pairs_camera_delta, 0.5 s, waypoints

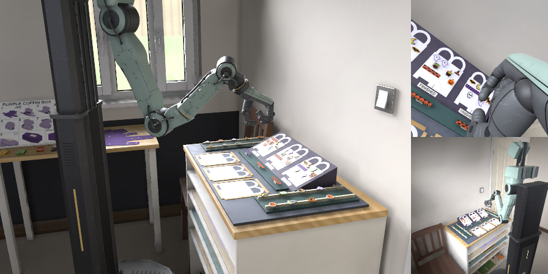R 202 -41 1421, 6 95 31, 97 -12 20, 6, tips 22 38 128, 24 74 130, 8 52 88, -13 48 79. Base. Camera 619, -2 -95 -30

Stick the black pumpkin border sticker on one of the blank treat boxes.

position x=+33 y=-6 z=+81 rotation rx=+0.1 ry=-0.9 rz=-0.9 grip=+1 thumb thumb_x=+0 thumb_y=+0 thumb_z=+1 index index_x=+0 index_y=+1 index_z=+1 middle middle_x=+0 middle_y=+0 middle_z=+1 ring ring_x=+0 ring_y=+0 ring_z=+2 | base forward=+0 left=+0 turn_left=+0.0
